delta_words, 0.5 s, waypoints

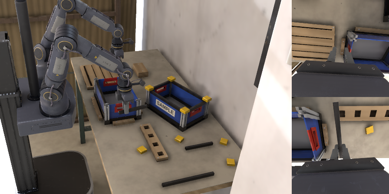R -57 962 1358, 4 100 1, 39 -1 -92, 11. L -129 939 1788, 0 100 0, 31 0 -95, 26. Base. Camera 1086, 2 54 84, 100 -4 0

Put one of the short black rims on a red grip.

R left 52 up 10 away 88 cw 4 tipright 1 close 11 L right 0 tipaway 0 B500500500
